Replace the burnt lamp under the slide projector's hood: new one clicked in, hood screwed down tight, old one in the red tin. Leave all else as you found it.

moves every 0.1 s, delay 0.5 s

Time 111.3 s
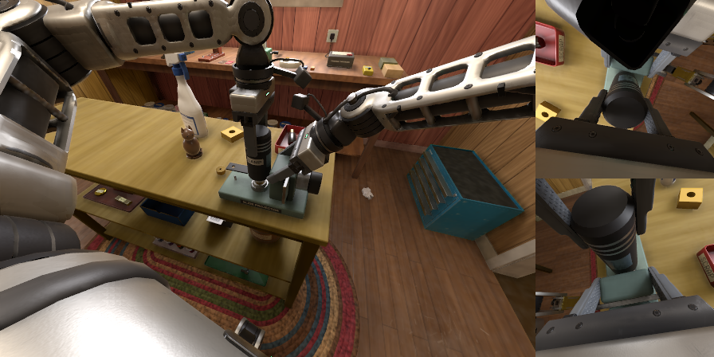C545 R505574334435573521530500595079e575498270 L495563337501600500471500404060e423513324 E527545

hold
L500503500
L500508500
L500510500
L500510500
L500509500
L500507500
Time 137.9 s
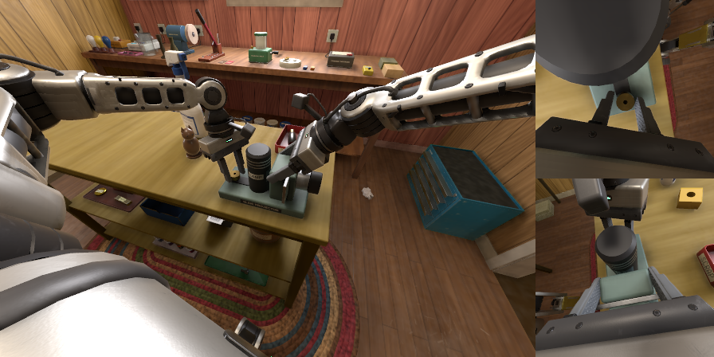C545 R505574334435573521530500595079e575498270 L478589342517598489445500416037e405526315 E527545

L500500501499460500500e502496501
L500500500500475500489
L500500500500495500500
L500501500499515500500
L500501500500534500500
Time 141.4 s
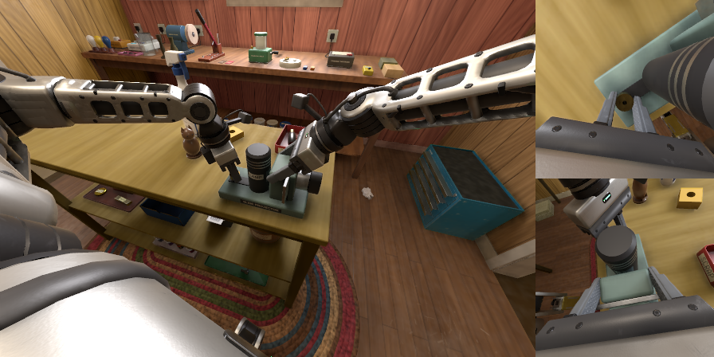C545 R505574334435573521530500595079e575498270 L478589343519598509543500410028e401526312 E527545

L499500500500550500500e512497510
L499500500500550500500
L499500501500550500500
L499500501500548500500
L499500501500536500500e512495508
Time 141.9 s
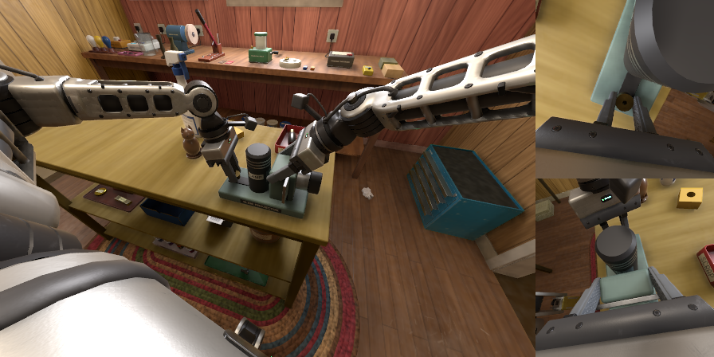C545 R505574334435573521530500595079e575498270 L478590342520598494470500405028e403526314 E527545

L500500502500522500509
L500500502501504500500
L500500501500488500500
L500500500500470500500
L501500500500457500500
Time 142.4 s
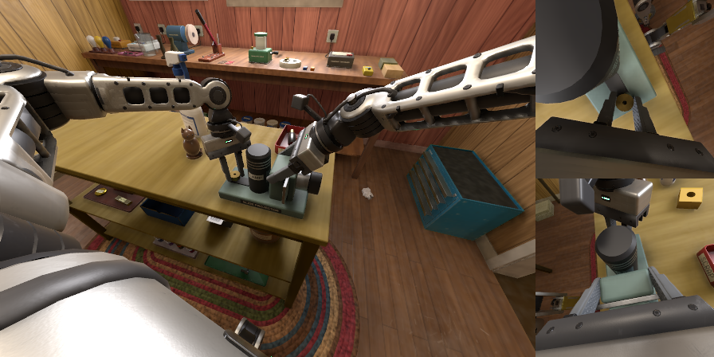C545 R505574334435573521530500595079e575498270 L477590342508598480408500460028e410525319 E527545

L500500500500452500500
L500500500500451500500
L501500501499450500500e489500491
L501500501499450500500
L500500501500450500500
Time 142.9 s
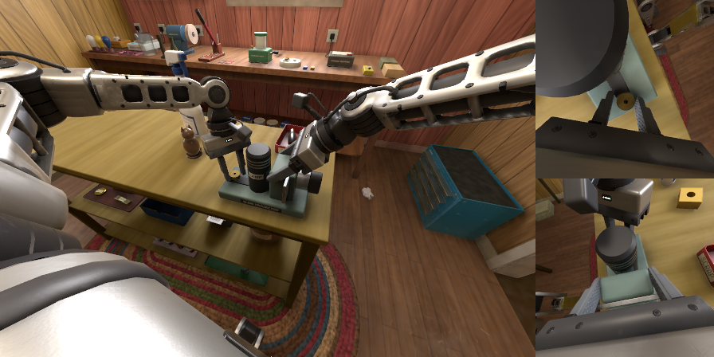C545 R505573334435573521530500595079e575498270 L477589342514598485426500432037e407525317 E527545

L499500501500453500500
L500500501500464500500
L500500500500478500482e501497500
L500500499499496500500
L500500500500513500500
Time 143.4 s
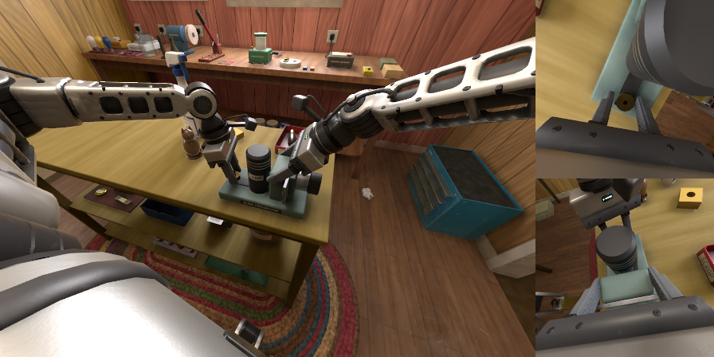C545 R505574334435573521530500595079e575498270 L477590343520598504520500402037e401527312 E527545

L500500500500530500500
L500500500500543500500
L500500500500549500500
L500500500500550500500e508496507
L500500500500549500500
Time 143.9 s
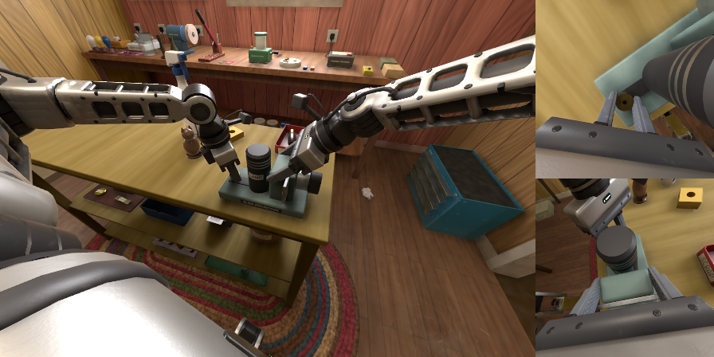C545 R505574334435573521530500595079e575498270 L477590343519598508537500407028e401526312 E527545

L500500500500549500500
L499500500500550500500
L499500501500548500500
L500500501500538500500e513495509
L500500501500526500500
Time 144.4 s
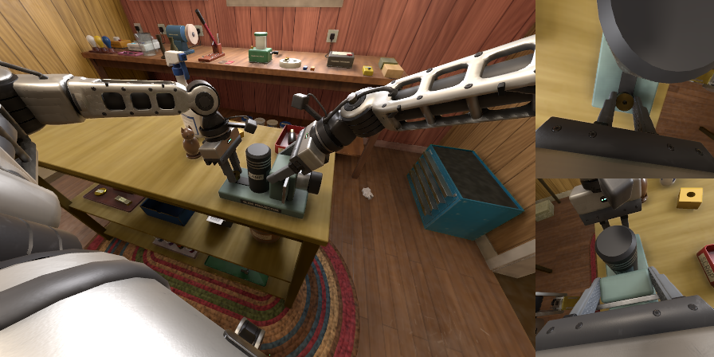C545 R505573334435573521530500595079e575498270 L477590342519598490452500412028e404525315 E527545

L500500500500515500500
hold
hold
hold
hold
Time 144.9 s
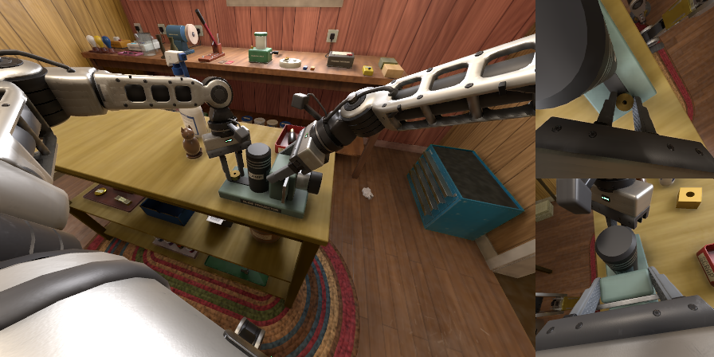C545 R505573334435573521531500595079e575498270 L477590342508598480407500463028e410524319 E527545

R500500500500499500521 L500500500500505500516
hold
hold
hold
R500495500 L499494500
R500487500 L499484500
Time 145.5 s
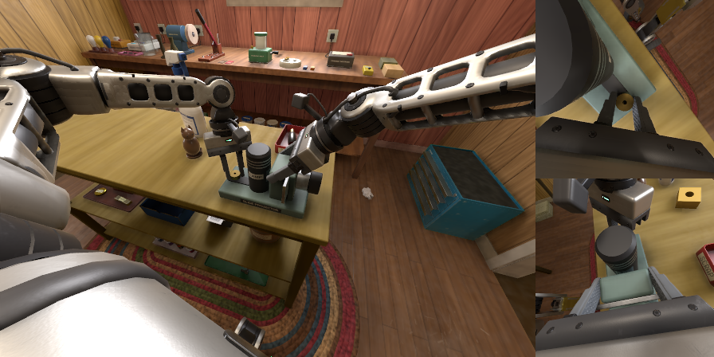C545 R505573334435573521531500595085e575497270 L477590342507598480406500467040e411524320 E527545

R503479499 L497473501
R509473497 L492464502
R517470494e509481484 L484459505
R523470492e513481481 L477459507
R523476493e513486483 L477465507
